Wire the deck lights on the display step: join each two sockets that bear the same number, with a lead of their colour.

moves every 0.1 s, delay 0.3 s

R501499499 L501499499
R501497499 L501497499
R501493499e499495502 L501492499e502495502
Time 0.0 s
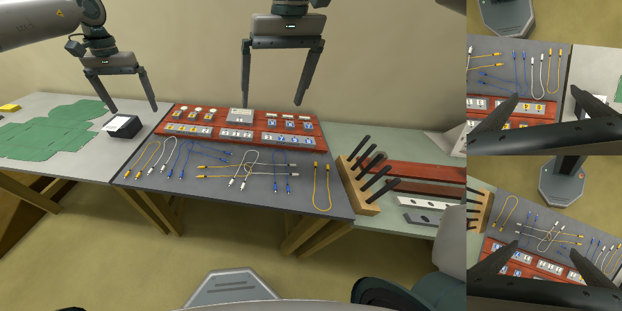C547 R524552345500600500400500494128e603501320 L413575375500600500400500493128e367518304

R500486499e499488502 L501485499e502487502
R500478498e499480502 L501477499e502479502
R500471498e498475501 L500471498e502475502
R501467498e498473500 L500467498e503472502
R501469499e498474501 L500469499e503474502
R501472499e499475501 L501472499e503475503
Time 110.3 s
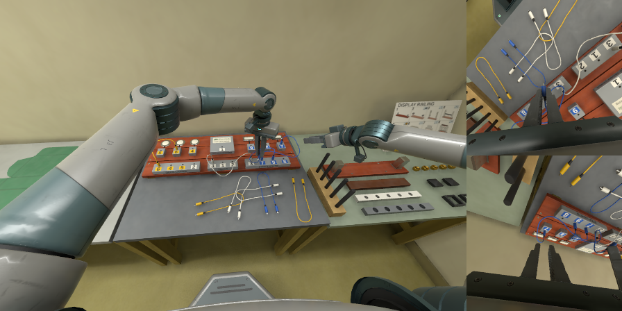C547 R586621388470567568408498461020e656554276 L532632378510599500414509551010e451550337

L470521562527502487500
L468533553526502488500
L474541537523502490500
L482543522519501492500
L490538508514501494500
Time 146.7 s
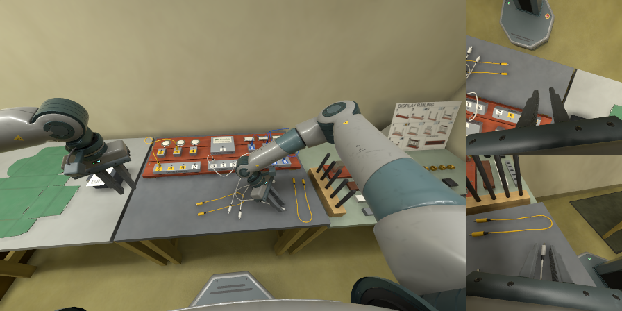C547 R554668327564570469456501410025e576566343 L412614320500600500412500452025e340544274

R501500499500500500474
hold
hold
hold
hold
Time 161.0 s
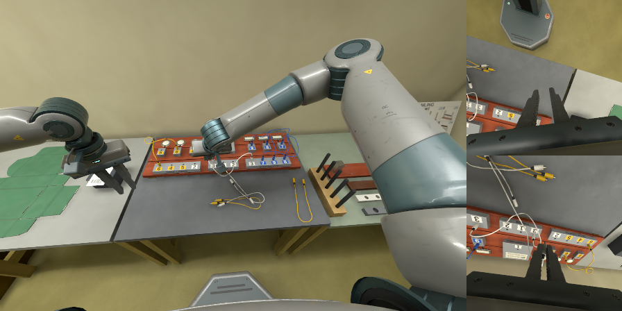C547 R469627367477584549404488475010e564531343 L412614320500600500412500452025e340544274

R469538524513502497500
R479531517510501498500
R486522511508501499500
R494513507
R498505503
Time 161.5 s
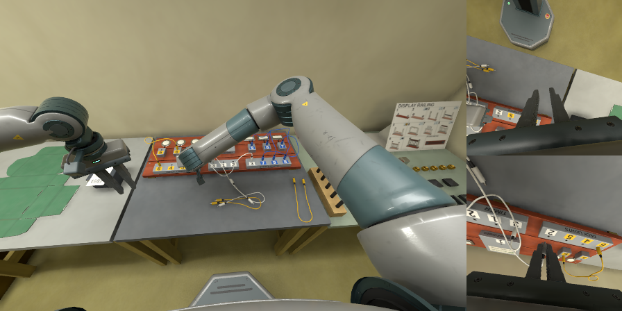C547 R452645380482573566403498476010e539550344 L412613320500600500412500452025e341544274

hold
R501499500
hold
hold
hold
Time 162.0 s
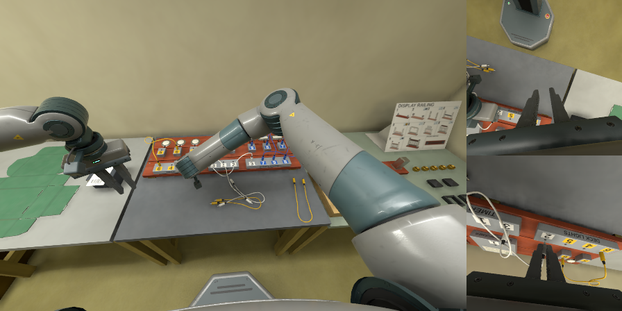C547 R450650383483569570403500476010e533557342 L412613320500600500412500452025e341544274

R501501500
R500503501
R500505500
R500507500
R501509499
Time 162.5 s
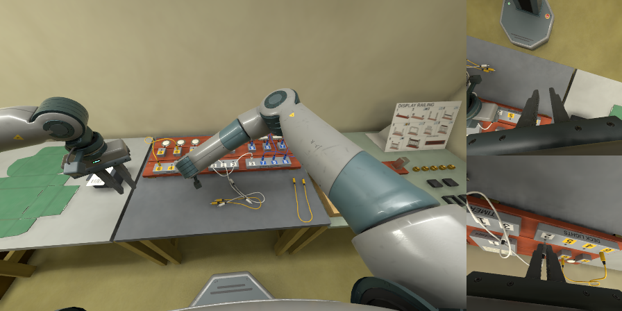C547 R450650383483569570403500477010e532557342 L412613320500600500412500452025e341544274

R501511499
R502514498
R501516498
R501516498498500499500
R501513498
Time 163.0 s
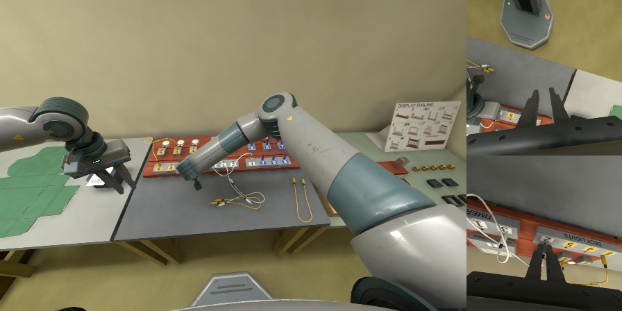C547 R449653384483568571403500477010e532559343 L412613320500600501412500452025e340544275

R501507498
R501502499
R501500499
R501498499
hold
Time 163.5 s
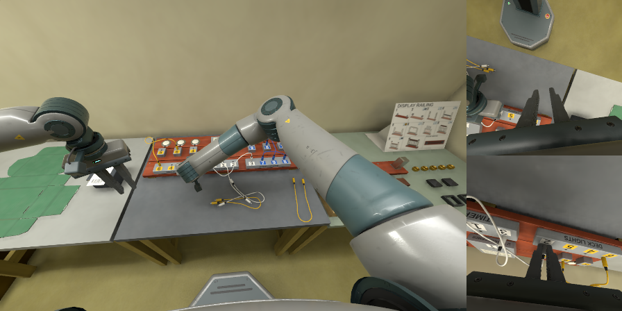C547 R449654384483567572403500477010e531561343 L412614321500600501412500452025e340544275

hold
hold
hold
R501498498500500500516
hold
R501498499
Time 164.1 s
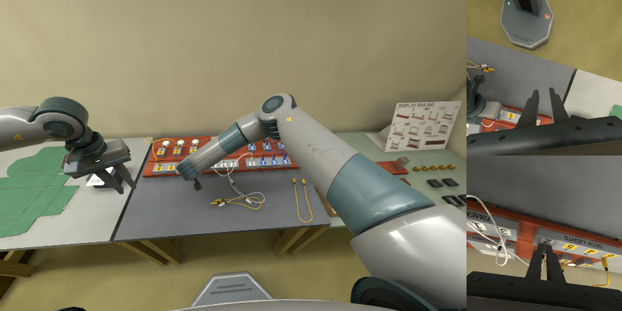C547 R449654383483569570403500477010e531560342 L412613320500600500412500452025e341544274

hold
R501498498
R503493490
R506486480499500499500
R511475466495499494500
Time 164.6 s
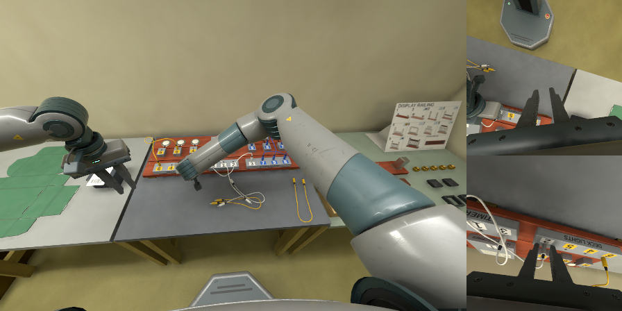C547 R449654383483569570403500477026e531560342 L412613320500600500412500452025e341544274

R517468455489498488500
R530473451482497481500
R542483453477495476500
R553495459473494474500
R558501464471493474500
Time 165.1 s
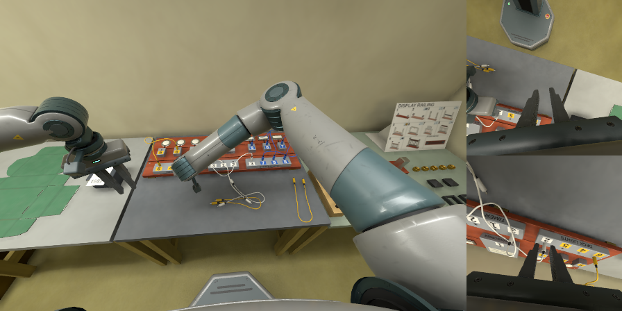C547 R453646372488575565403506475026e532552342 L412613320500600500412500452025e341544274

R560506467469493475500
R561508469468493477500
R560510469466492478500
R560511470466492480500
R559513471465492482500
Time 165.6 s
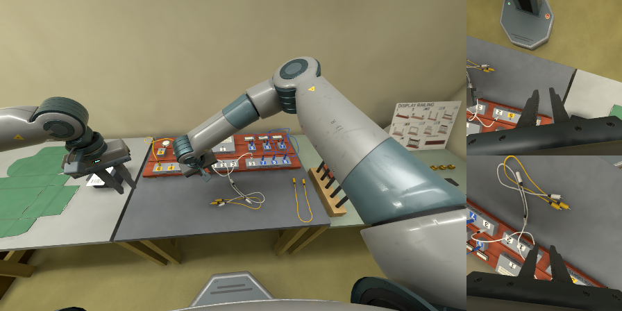C547 R474645356514594532412527460026e538540343 L412613320500600500412500452025e341544274

R559514472465492484500
R557517474464493485500
R554520475465494487500
R546522479468495489500
R538521482472496492500
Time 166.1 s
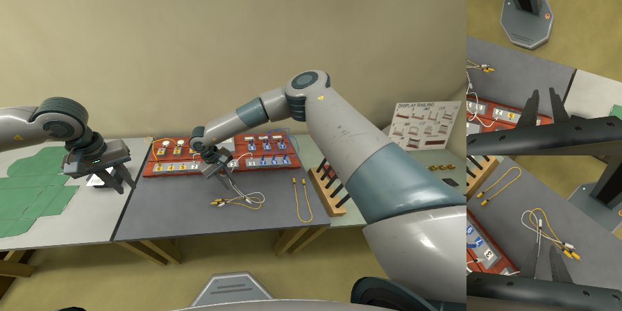C547 R498650344538592488426522437026e547547345 L412613320500600500412500452025e340544274

R528518487479497494500
R519514491485498496500
R511509495
hold
hold
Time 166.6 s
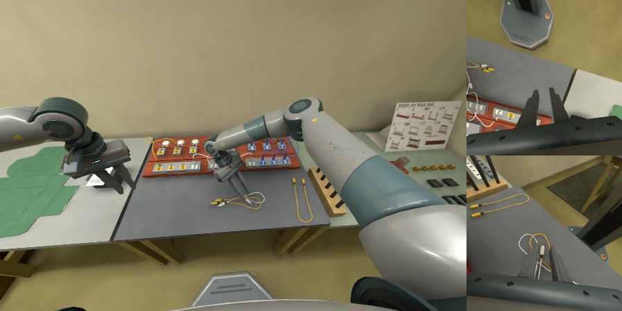C547 R515659337551574455432503427026e551564345 L412613320500600500412500452025e340544274

R501499499500500500500
R501499499
hold
R501502499
R501508500500499500500e494504498
R501513500500498500500
R501517500
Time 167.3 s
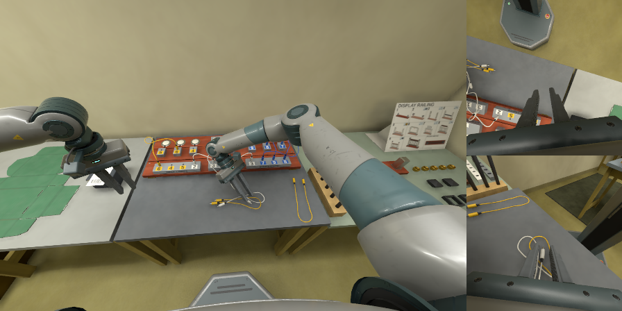C547 R517661336552571452432500427026e551568344 L412613320500600500412500452025e340544274

R501516499
R502513499
R501507499
R501503499
hold
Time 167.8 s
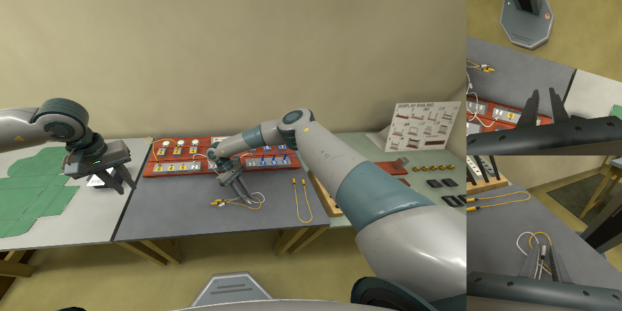C547 R517667336553570452433500426026e548572343 L412614320500600500412500452025e340544274

hold
R501500499500500500474
hold
hold
hold
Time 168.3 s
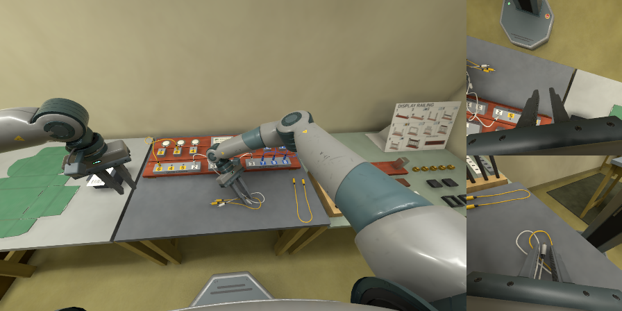C547 R517668336553571453433500426026e548573343 L412614320500600500412500452025e340544274

hold
hold
R500490502503500500500
R499481505507501500500
R496469512516503500500
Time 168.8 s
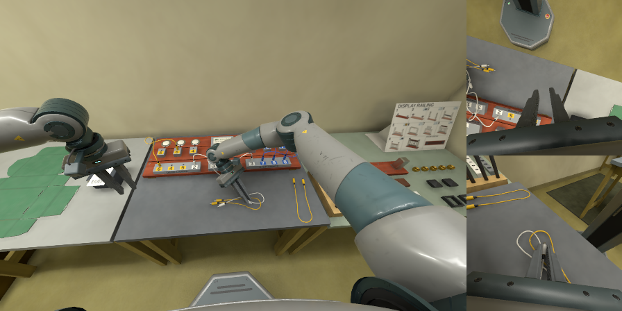C547 R517669336553570452433500426011e548574343 L412614320500600500412500452025e340544274

R494463517525506500500
R491460523532509502500e509441505 Le500502501
R489461529536510503500
R487465534537511505500
R486470537537512507500
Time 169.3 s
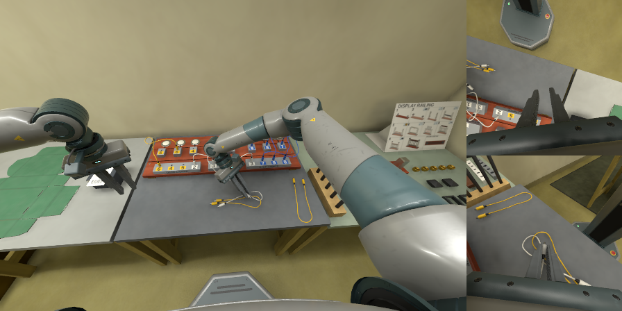C547 R515659340552578466430515430011e550564345 L412614320500600500412500452025e340544274

R486476540537513509500
R485482541537513512500
R485487541536513514500
R485490541535513516500
R485493541534513519500
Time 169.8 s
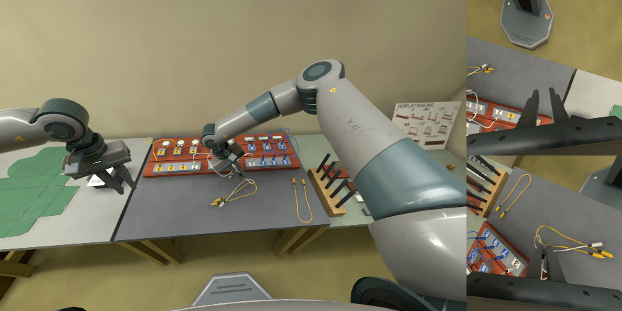C547 R510646356542591504418540458011e553541345 L412614320500600500412500452025e340544274

R485496541533512521500
R486501540532511522500
R487505538530510523500
R489511531526509522500
R492515523521507520500
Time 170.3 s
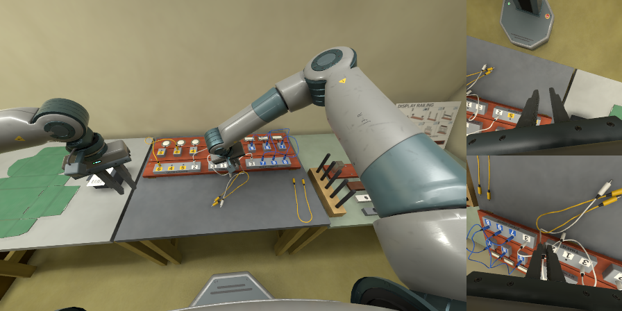C547 R503643374525587543405530494011e556535344 L412614320500600500412500452025e340544274

R496516513515504516500
R499513506510503511500
R501509500506501507500
hold
R501501497501500501500
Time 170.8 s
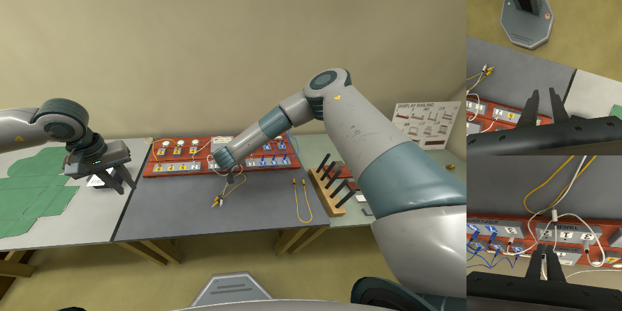C547 R499649385509573568401502510011e560546345 L412614320500600500412500452025e340544274

hold
hold
hold
R500503497
R500506497499500499500
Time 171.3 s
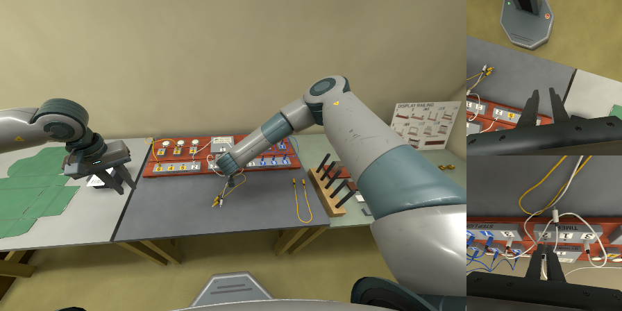C547 R499650386506570571401498512011e562550345 L412614320500600500412500452025e340544274

R500508497
R500509497
R500511497
R500512496
R501515497
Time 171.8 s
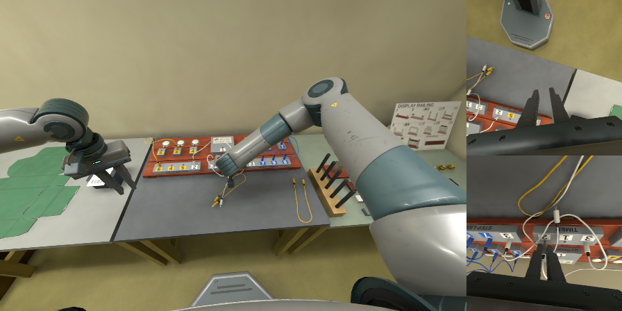C547 R499652386507570571401498512011e561552345 L412614320500600500412500452025e340544274

R501517497
R501516497
R501511497
R501507496
R501502496
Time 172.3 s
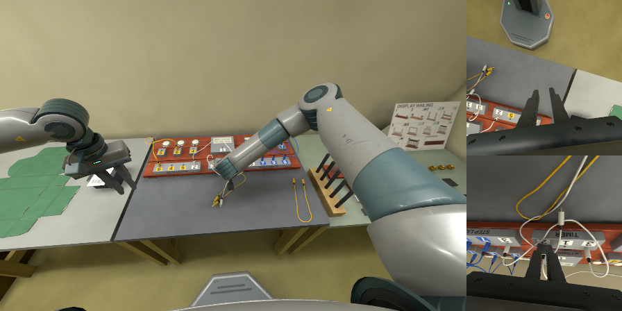C547 R499655386507569572401498512011e560555346 L412614320500600501412500452025e340544275

R501500496
R501498497
hold
hold
hold
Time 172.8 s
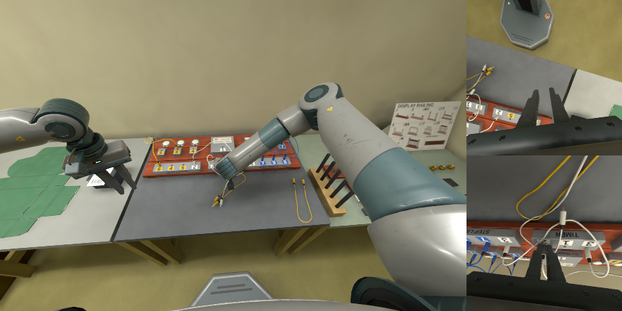C547 R499655386507570571401498512011e560555345 L412614320500600500412500452025e340544274

hold
R500498497500500499515 L493498496
R500497495 L482497492
R499493488500500500500 L465494486
R499487479500501502500 L451492481
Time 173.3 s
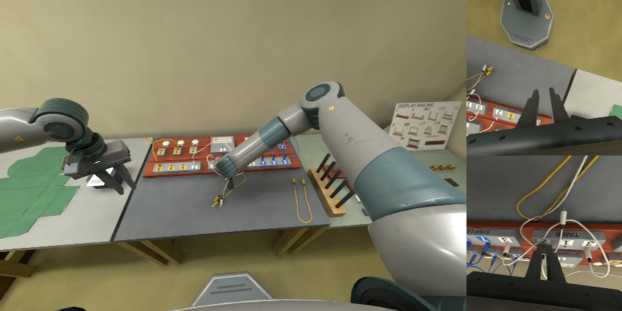C547 R499655385507571570401499512011e561554345 L412614320500600500412500452025e340544274

R497478468501508508500 L442490477
R497472460501515515500 L439490476
R505475463501522521500e513504500 L445491478
R516482471501526525500 L453492481
R526491481501528526500 L466494486
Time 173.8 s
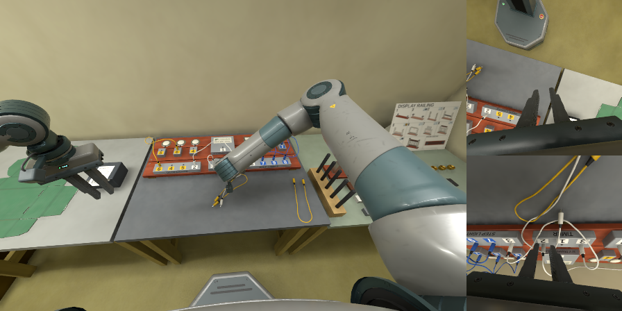C547 R498650378507571570401494516026e561553345 L394612314500600501412501452025e334547257

R532497488501528527500 L477495491
R536501492501528527500 L488497495
R537502494501528527500
R538503496501529526500 L499499498
R538503497501529526500
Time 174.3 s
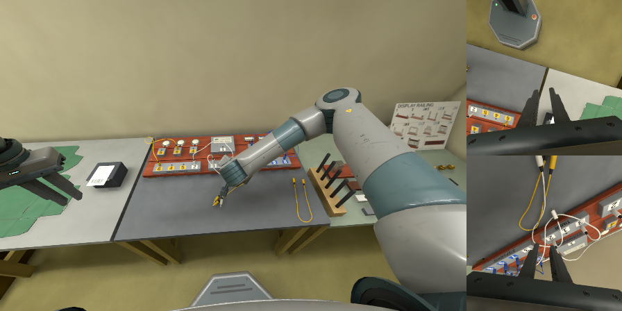C547 R506644368507572569422461549026e572557345 L377609308500600501412501452025e331551238

R538503497502529526500
R538503498502529526500
R539504498502529526500e546521477
R539504499502529526500
R540505499501529526500
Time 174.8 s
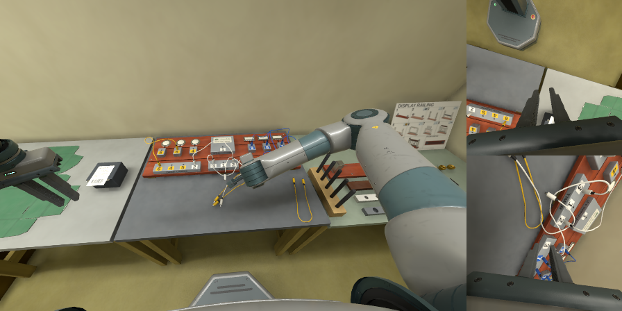C547 R521645367508574567469438572026e593569339 L376609308500600500412500452025e331551236

R540505499501530526500
R541505499501530525500
R541505499502530525500
R542506499502530525500
R542507498502530525500e539510464
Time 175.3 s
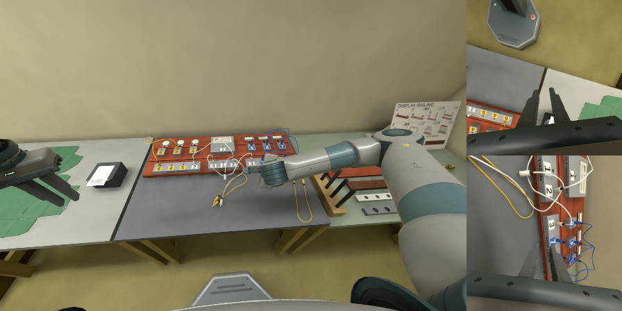C547 R537647366508576565525436572026e613577327 L376609308500600500412500452025e331551236

R541508498502530525500e537507464
R541509498502530525500
R541511498502530524500
R542512498502530524500
R541514497502530524500
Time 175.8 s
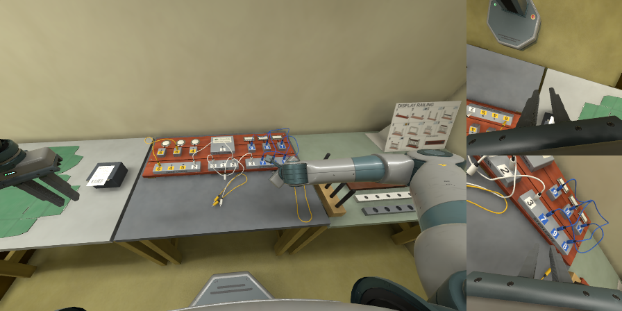C547 R552650366508577563570450552026e629583312 L376609308500600500412500452025e330551236

R539515497502530523500
R534516497501527521500
R529515497501523518500e515500477
R522512498501518514500e511499483
R516509498501513510500e507499489
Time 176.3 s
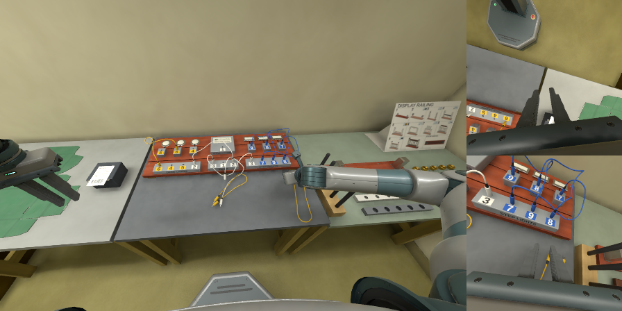C547 R570657365509578562598482509026e642585296 L376609308500600500412500452025e330551236

R508505499501508506500
hold
hold
R501499499
hold
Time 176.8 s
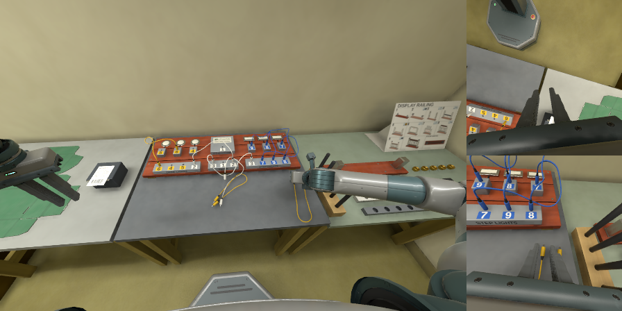C547 R578661365509579561599500487026e646585289 L376609308500600500412500452025e330551237

hold
R500506500
R500512501
R500518501500499500500
R500519501
R500516500
R500511500
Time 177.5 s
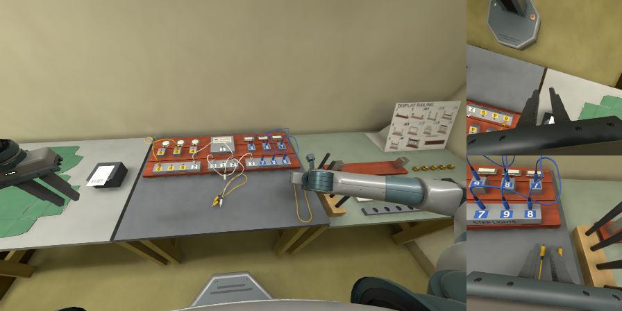C547 R578664365509579561599500486026e646586289 L376609308500600500412500452025e330551237

R500506499
hold
hold
R501499499501500500474
hold
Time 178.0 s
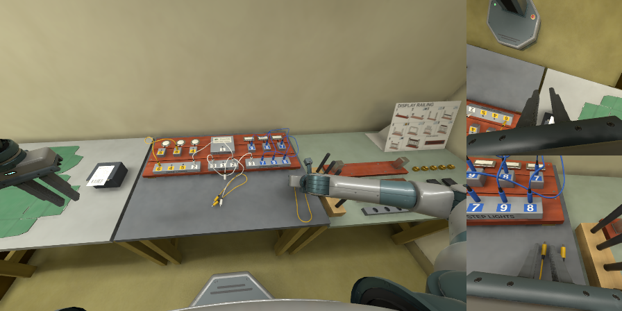C547 R578669365508579561599500487026e645589289 L376609308500600500412500452025e330551237

hold
hold
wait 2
R501489499498499500500
R501477499497496499500
R503458499492490497500
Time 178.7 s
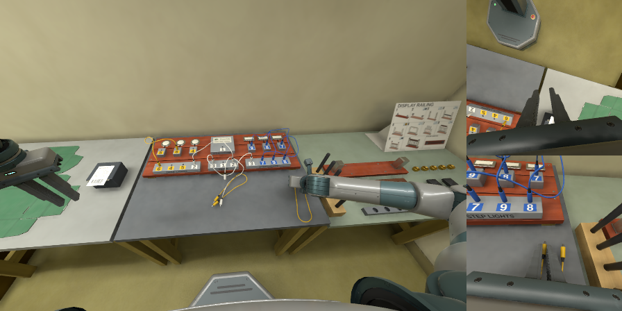C547 R578669365508578561599500487010e645589289 L376609308500600500412500452025e330551237

R503445499488483495500e513457502
R506433499484478494500e514449501
R506428498483474494500e512448500
R509426497483473495500e511452497
R511425496483472496500
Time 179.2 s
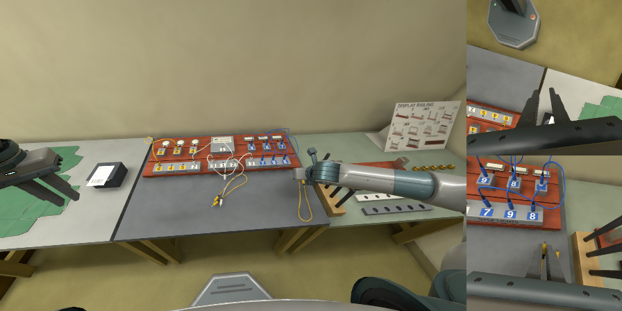C547 R579656365504584555600495500010e648581289 L376609308500600500412500452025e330551237

R512425495484471498500
R510425493484470499500
R500426489485470500500
R487428485485470501500
R474431482486469502500e483476530 Le500499502
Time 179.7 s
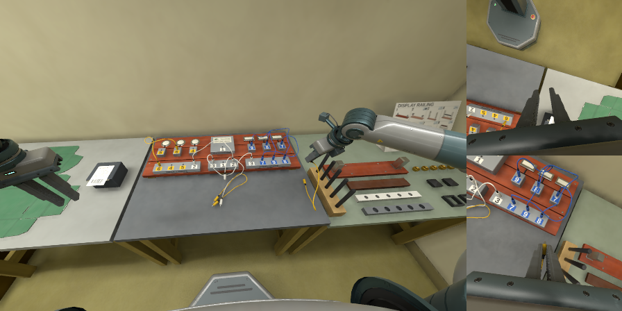C547 R583625364493594532592494539010e652562287 L376608308500600500412500452025e330551237

R465434480486469504500e478476536 Le501499502
R459437478487469505500
R455440477487469507500
R453442476488469508500
R452444476489470510500
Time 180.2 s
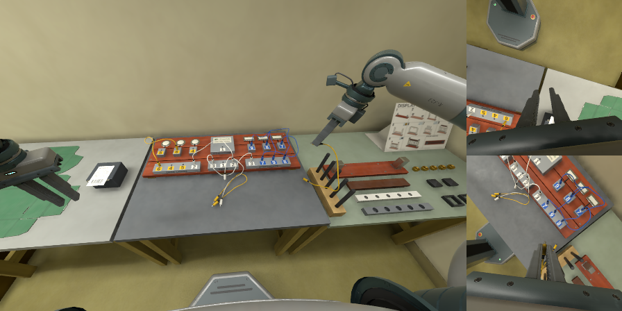C547 R575596358481598507566508575010e649552295 L376609308500600500412500452025e330551237

R452446476489471511500
R453449477490472512500
R457455480491475512500e466487531
R463461482493479511500e472484523
R472471486495484509500e480481514
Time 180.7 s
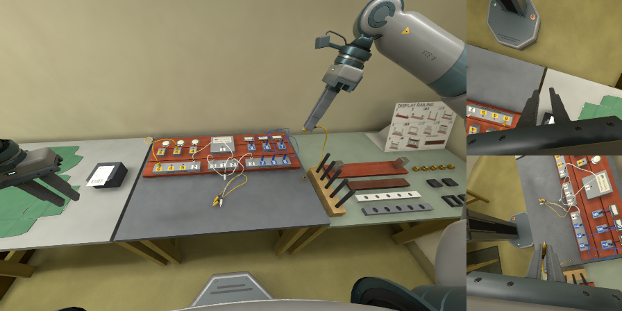C547 R555573349471594480526527593010e636544310 L376609308500600500412500452025e330551236

R480479489497489507500e486485509
R489488494498494504500e492492505
hold
hold
R501499499
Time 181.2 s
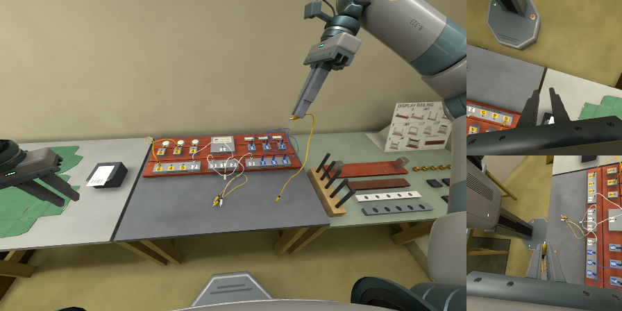C547 R542560343467588465498537593010e626537319 L376609308500600500412500452025e331551236

hold
hold
hold
hold
hold
